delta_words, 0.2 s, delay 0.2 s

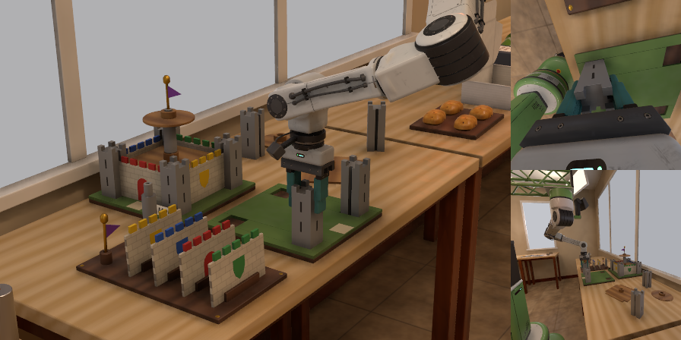R 89 666 1565, -1 100 0, -80 0 59, 50. Base. Camera 771, -1 35 93, 100 2 0

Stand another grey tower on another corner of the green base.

R down 5 near 1 close 10 B500500500
